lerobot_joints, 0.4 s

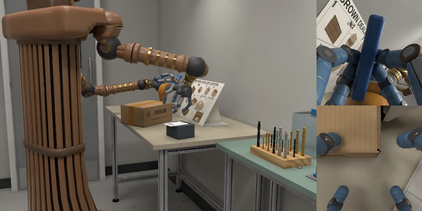R joints 59 78 -96 99 104 -67 80, 670 -199 111, -4 53 -84, 70 -59 -40, 120, tips 0 -70 179, 69 0 179, 0 70 179, -69 0 179. L joints 30 47 -62 73 133 -47 112, 840 -70 246, 23 -97 11, 28 18 94, 21, tips 0 21 177, 24 -6 178, 15 -20 175, -12 4 173. Torso joints 370. Base. Camera -1056 -1582 467, 74 65 -16, 66 -75 0
{"right_j1.pos": 58.6, "right_j2.pos": 78.0, "right_j3.pos": -96.0, "right_j4.pos": 99.2, "right_j5.pos": 104.3, "right_j6.pos": -67.4, "right_j7.pos": 79.7, "right_grip.pos": 62, "right_thumb_x.pos": 0.0, "right_thumb_y.pos": -70.2, "right_thumb_z.pos": 178.9, "right_index_x.pos": 69.2, "right_index_y.pos": -0.3, "right_index_z.pos": 178.6, "right_middle_x.pos": 0.1, "right_middle_y.pos": 69.9, "right_middle_z.pos": 178.7, "right_ring_x.pos": -69.3, "right_ring_y.pos": 0.2, "right_ring_z.pos": 178.9, "left_j1.pos": 29.7, "left_j2.pos": 47.3, "left_j3.pos": -62.4, "left_j4.pos": 72.8, "left_j5.pos": 133.1, "left_j6.pos": -47.3, "left_j7.pos": 112.2, "left_grip.pos": 11, "left_thumb_x.pos": 0.0, "left_thumb_y.pos": 20.7, "left_thumb_z.pos": 177.4, "left_index_x.pos": 24.2, "left_index_y.pos": -5.6, "left_index_z.pos": 178.0, "left_middle_x.pos": 14.9, "left_middle_y.pos": -20.2, "left_middle_z.pos": 175.1, "left_ring_x.pos": -12.2, "left_ring_y.pos": 3.7, "left_ring_z.pos": 172.7, "t1.pos": 369.7, "forward.pos": 0.0, "left.pos": 0.0, "turn_left.pos": 0.0}

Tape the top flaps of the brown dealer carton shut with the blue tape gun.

{"right_j1.pos": 58.6, "right_j2.pos": 78.6, "right_j3.pos": -97.2, "right_j4.pos": 100.8, "right_j5.pos": 101.2, "right_j6.pos": -65.8, "right_j7.pos": 81.6, "right_grip.pos": 54, "right_thumb_x.pos": 0.0, "right_thumb_y.pos": -55.5, "right_thumb_z.pos": 177.9, "right_index_x.pos": 69.3, "right_index_y.pos": -0.2, "right_index_z.pos": 179.1, "right_middle_x.pos": 0.1, "right_middle_y.pos": 70.2, "right_middle_z.pos": 178.8, "right_ring_x.pos": -69.4, "right_ring_y.pos": 0.1, "right_ring_z.pos": 179.0, "left_j1.pos": 32.8, "left_j2.pos": 44.4, "left_j3.pos": -61.9, "left_j4.pos": 81.1, "left_j5.pos": 129.3, "left_j6.pos": -47.6, "left_j7.pos": 106.0, "left_grip.pos": 3, "left_thumb_x.pos": 3.0, "left_thumb_y.pos": 6.5, "left_thumb_z.pos": 170.6, "left_index_x.pos": -6.8, "left_index_y.pos": -2.6, "left_index_z.pos": 158.0, "left_middle_x.pos": -9.7, "left_middle_y.pos": 5.8, "left_middle_z.pos": 157.6, "left_ring_x.pos": -5.3, "left_ring_y.pos": 3.6, "left_ring_z.pos": 168.8, "t1.pos": 369.2, "forward.pos": -0.1, "left.pos": 0.0, "turn_left.pos": 0.0}
